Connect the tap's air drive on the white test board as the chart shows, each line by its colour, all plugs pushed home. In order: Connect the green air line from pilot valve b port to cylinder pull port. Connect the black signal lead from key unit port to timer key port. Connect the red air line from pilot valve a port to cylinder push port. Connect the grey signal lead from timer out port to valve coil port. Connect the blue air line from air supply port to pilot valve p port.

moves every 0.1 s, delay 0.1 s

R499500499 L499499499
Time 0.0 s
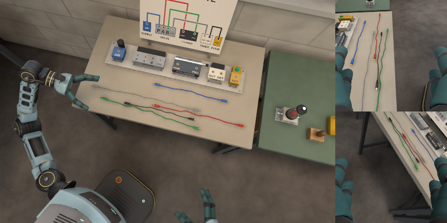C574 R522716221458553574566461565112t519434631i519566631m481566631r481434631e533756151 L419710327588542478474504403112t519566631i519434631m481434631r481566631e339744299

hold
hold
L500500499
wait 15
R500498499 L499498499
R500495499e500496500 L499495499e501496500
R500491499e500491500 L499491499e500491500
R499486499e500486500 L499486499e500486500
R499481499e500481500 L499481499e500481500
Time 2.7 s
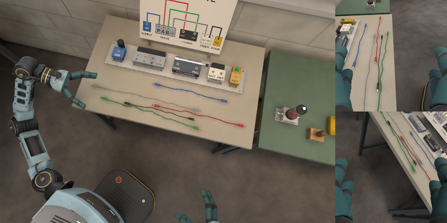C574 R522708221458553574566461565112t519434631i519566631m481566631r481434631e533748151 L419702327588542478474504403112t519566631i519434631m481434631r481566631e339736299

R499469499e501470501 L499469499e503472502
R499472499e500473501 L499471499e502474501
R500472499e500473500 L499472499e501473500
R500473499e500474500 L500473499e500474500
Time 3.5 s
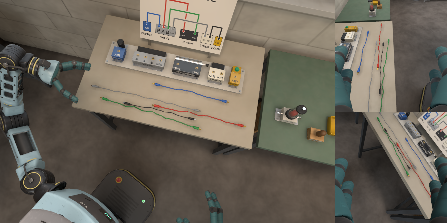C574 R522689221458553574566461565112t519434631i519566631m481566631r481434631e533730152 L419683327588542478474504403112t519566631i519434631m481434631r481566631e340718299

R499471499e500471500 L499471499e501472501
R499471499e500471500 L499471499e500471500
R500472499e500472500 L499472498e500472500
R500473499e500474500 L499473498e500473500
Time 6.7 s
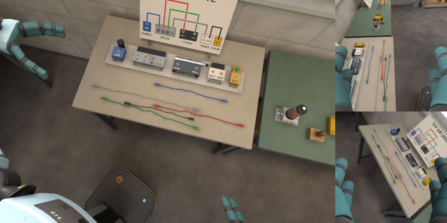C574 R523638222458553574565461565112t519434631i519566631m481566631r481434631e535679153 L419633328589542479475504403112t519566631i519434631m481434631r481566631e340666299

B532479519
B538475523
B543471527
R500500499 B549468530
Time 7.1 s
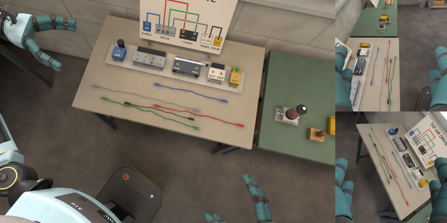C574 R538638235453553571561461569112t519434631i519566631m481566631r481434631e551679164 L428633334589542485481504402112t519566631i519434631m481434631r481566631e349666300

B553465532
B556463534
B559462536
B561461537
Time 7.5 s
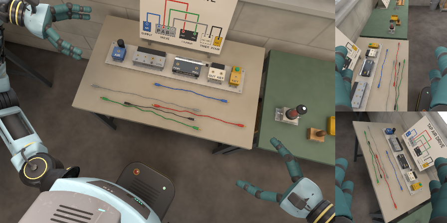C574 R558638256447553566554461575112t519434631i519566631m481566631r481434631e577679186 L440633344591542493491504401112t519566631i519434631m481434631r481566631e363666302

B561460537
B560461537
B559462536
B556463534
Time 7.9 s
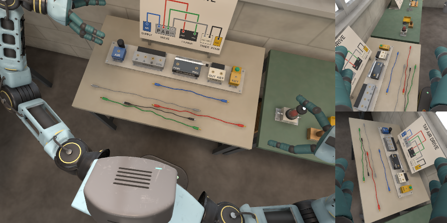C574 R579639283440553560546461580112t519434631i519566631m481566631r481434631e605679215 L452633357591542503502504400112t519566631i519434631m481434631r481566631e380666307

B552465532
B548468530
B543472527
B537476523
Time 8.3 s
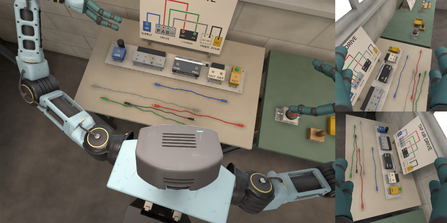C574 R595639307434553554538461584112t519434631i519566631m481566631r481434631e627679243 L460633369590542511511504401112t519566631i519434631m481434631r481566631e394666313

B531480519
B524484514
B517488510
B509494505
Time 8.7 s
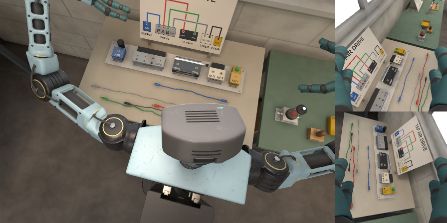C574 R602639321432553551534461586112t519434631i519566631m481566631r481434631e639679260 L465633377589542516516504401112t519566631i519434631m481434631r481566631e402666317

hold
hold
hold
hold
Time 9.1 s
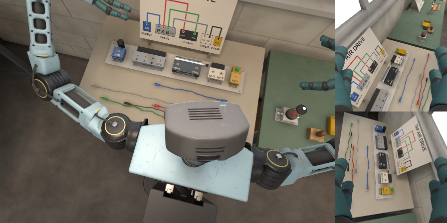C574 R602638322432553550533461586112t519434631i519566631m481566631r481434631e641679263 L464633377589542517516504401112t519566631i519434631m481434631r481566631e403666318

hold
hold
hold
hold
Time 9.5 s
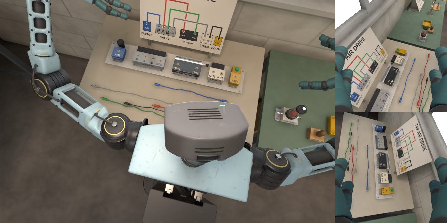C574 R602639323432553550533461586112t519434631i519566631m481566631r481434631e641679264 L465633378589542516516504401112t519566631i519434631m481434631r481566631e403666318

hold
hold
hold
hold
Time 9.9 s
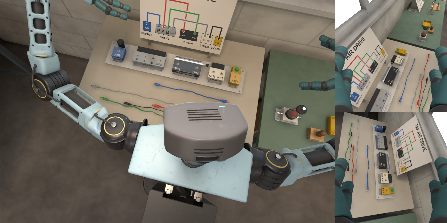C574 R602638322432553550533461586112t519434631i519566631m481566631r481434631e641679263 L464633377589542516516504401112t519566631i519434631m481434631r481566631e403666318

R496505500498500505500t500512500i500488500m500488500r500512500e500505494 L500505497495500496500t500488500i500512500m500512500r500488500
R490511502496500509500e500510489 L498511495490500492500
R483518504493501515500t500511500i500489500m500489500r500511500e498520487 L497519493483500488500t500489500i500511500m500511500r500489500
R478523506490501520500t500510499i500490499m500490499r500510499e493532495 L495525492478500485500t500489499i500511499m500511499r500489499
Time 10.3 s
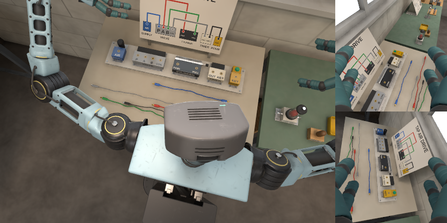C574 R600640323429550549535465587095t519445631i519556632m481556632r481444632e641680262 L465635377591538514516497401095t519555631i519444631m481444631r481556631e402667316

R473530509486501526500t500511498i500490499m500490499r500510499e488542497 L494531492472500481500t500489498i500511500m500511500r500489500
R470535511483500530500t500511493i500489495m500489495r500511495e482551499 L493537491466500478500t500489493i500511495m500511495r500489495
R468539511479500534500t500515485i500488488m500488488r500512488 L492541491461500477500t500485485i500512488m500512488r500488488
R468542510476500536500t500515483i500483482m500483482r500517482 L491543491457501476500t500484483i500517482m500517482r500483482
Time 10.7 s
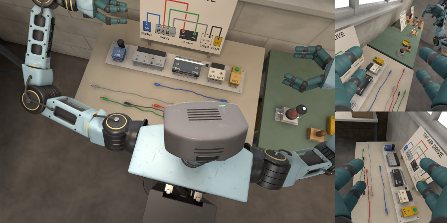C574 R591650326417535543543490590069t519458627i519544629m481544629r481456629e638692260 L463645374598521504512463408069t519542627i519456629m481456629r481544629e396668306

R469543510474499537500t500512486i500486484m500486484r500514484 L490544491456501476500t500488486i500514484m500514484r500486484
R470543511472499537500t500509491i500489488m500489488r500511488 L489544492455501476500t500491491i500511488m500511488r500489488
R471543512470498537500t500509496i500491493m500491493r500509493 L488544494454502477500t500492496i500509493m500509493r500491493
R473543512469497537500t500503498i500492496m500492496r500508496 L487544495453503477500t500497498i500508496m500508496r500492496
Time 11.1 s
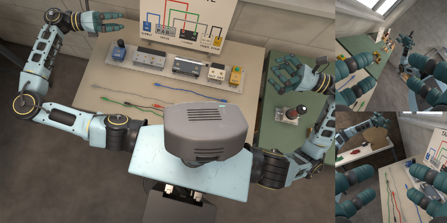C574 R581663330407509536537534587037t519474610i519527612m481527612r481473612e628710257 L460659371600495499495422437037t519525610i519473612m481473612r481527612e393663297

R475543513467496536500t500504499i500497498m500497498r500503498 L486544496453503478500t500496499i500503498m500503498r500497498
R477543514466496536500i500496499m500496499r500504499 L487544496454503479500i500504499m500504499r500496499
R479542515465495536500t500503499i500497498m500497498r500503498 L487544497454503479500t500497499i500504498m500504498r500496498
R481542515464494536500t500501500i500499500m500499500r500501500 L487543498454503479500t500500501i500501500m500501500r500499500
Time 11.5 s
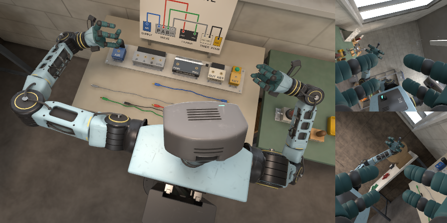C574 R572676335407483534511573567026t519479609i519522609m481522609r481478609e616722251 L455673371596471505472405485026t519521609i519478609m481478609r481522609e393663296

R483541516464494535500t500503499i500495498m500495498r500505498 L486542499455503479500t500497499i500505498m500505498r500495498
R484541517463493535500t500500501i500500501m500500501r500500501 L486541500456503480500t500500501i500500501m500500501r500500501
R485540518463493534500i500500501m500500501r500500501 L486540500457503480500
R486539519462493534500 L487539500457502481500
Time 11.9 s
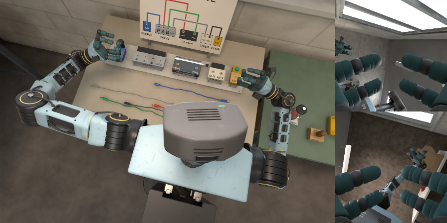C574 R567689341416461538473591532022t519481609i519519608m481519608r481481608e606729246 L450686371587456521451419532022t519519609i519481608m481481608r481519608e393666297

R487538519462493534500 L487538500457502481500
R488538519462493534500 L487537500458501481500
R488537519462493534500 L487537500459500481500
R488536520462493534500 L487536501460499482500
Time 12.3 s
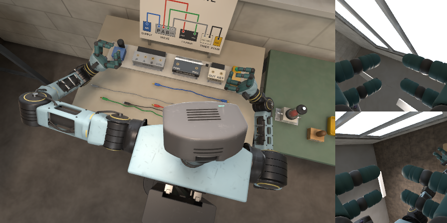C574 R563701347430450551438578491023t519480609i519520609m481520609r481480609e598732243 L445699372578453542438455565023t519520610i519480609m481480609r481520609e393669297

R488535519462493534500 L487535501460498482500
R488535519462494534500 L488534500460498482500
R487534517462494533500 L488534499461497483500
R487533516462495534500 L488533498462496483500
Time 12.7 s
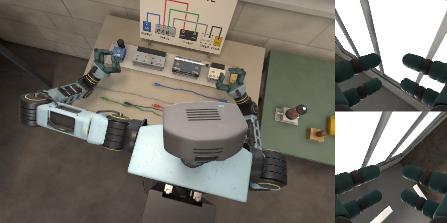C574 R559713355445451567417539460023t519480609i519520609m481520609r481480609e592734242 L441711373568462563432501574023t519520610i519480609m481480609r481520609e393669297

R486532514461496534500 L487533498462495484500
R485531513461497534500 L488532497462494485500
R484531510461498533500 L488532496462493486500
R483531507460499533500 L488531495463492486500
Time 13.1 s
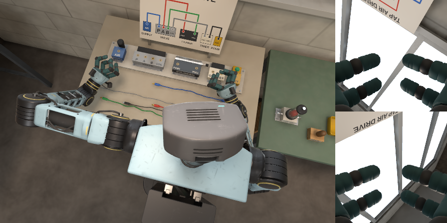C574 R554724360457465583415485450023t519480609i519520609m481520609r481480609e589734239 L436722374558481579433543560024t519520610i519480609m481480609r481520609e393666296

R482530504460500532500 L488531494463491487500
R481530501459501532500 L489530492464490488500
R480529497459503531500 L489530491464489489500
R480529493458505530500 L489530490464488490500
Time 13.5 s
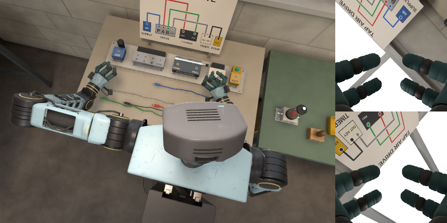C574 R548734362466491594429437468024t519480609i519520609m481520609r481480609e589734238 L432733372549507587437572530024t519520610i519480609m481480609r481520609e393661294

R479528487458507529500 L489529488463488492500
R478528483457509528500 L489528487463487493500
R477527477457511526500 L489528485464487495500
R477527472456512524500 L489528484464486496500e502484493
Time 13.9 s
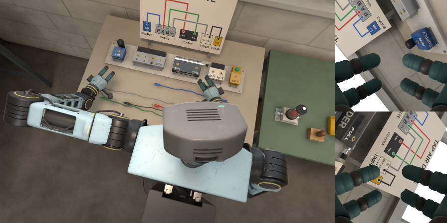C574 R542744359471525593454412510024t519480609i519520609m481520609r481480609e586734237 L428744369539538584443582489024t519520610i519480609m481480609r481520609e394654293

R478527466455514521500 L489528482464486498500e502487494
R479527461454516518500 L489527481463485500500e504488501
R481527455454518515500 L490527479463486502500
R483526450453520511500e447493500 L490526477463486503500
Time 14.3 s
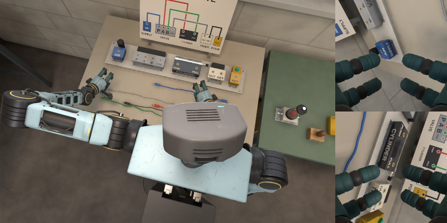C574 R534754348475561575481421558024t519480609i519520609m481520609r481480609e572735235 L423754363527568568450570449024t519520610i519480609m481480609r481520609e394650292

R486526444453521507500e465495506 L491526476462487505500
R490526440453522502500e481499511 L492525475462487507500
R496525437455522497500e491501513 L495525475463488509500
R500523438458521493500e496502514 L498525476465490510500
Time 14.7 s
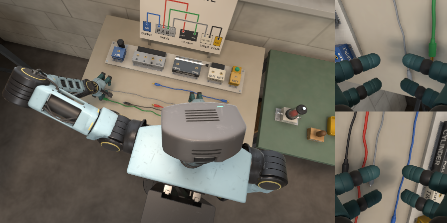C574 R530763329482589541504459591024t519480609i519520609m481520609r481480609e559733235 L419763355514592538457540419024t519520610i519480609m481480609r481520609e402642305

R503520443464518490500e499502512 L499522477469492510500e550502559
R505519451470515488500e499502510 L498520479473494509500e537511543
R504521466480510490500 L496521484482496507500
R501523481 L495522490
